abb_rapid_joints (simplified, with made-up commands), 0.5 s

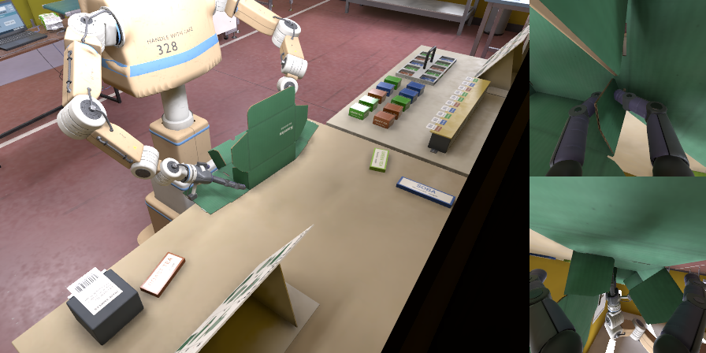R joints 63 42 -120 82 8 22 -43, 397 -132 27, 20 83 -51, -98 15 -15, 126, tips 0 -102 126, 0 100 130. L joints 64 22 -84 75 -57 -16 38, 454 117 22, 18 -31 -93, 10 95 -30, 0, tips 0 2 142, 0 -11 147. Torso joints 607. Base. Camera 1100 -811 831, -48 60 -64, 79 62 -1
T_ROB_R: MoveAbsJ [62.9,42.1,-119.9,82.3,8.3,21.9,-43.4], v10, fine, tool0;
T_ROB_R: g_MoveTo 126.1;
T_ROB_R: Set_thumb [0.0,-101.7,126.2];
T_ROB_R: Set_index [0.0,100.4,129.9];
T_ROB_L: MoveAbsJ [64.4,22.4,-84.4,75.0,-57.4,-16.4,37.9], v10, fine, tool0;
T_ROB_L: g_MoveTo 0.0;
T_ROB_L: Set_thumb [0.0,1.7,142.2];
T_ROB_L: Set_index [0.0,-10.5,146.6];
Set_torso [606.7];
Set_base [0.0,0.0,0.0];

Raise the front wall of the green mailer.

T_ROB_R: MoveAbsJ [61.8,37.0,-118.0,81.9,7.2,17.0,-42.3], v80, fine, tool0;
T_ROB_R: Set_index [0.0,102.3,128.1];
T_ROB_L: MoveAbsJ [63.8,21.8,-85.0,73.8,-57.1,-16.3,37.3], v20, fine, tool0;
T_ROB_L: Set_thumb [0.0,-13.6,133.7];
T_ROB_L: Set_index [0.0,25.1,125.0];
Set_base [0.0,-0.1,0.0];
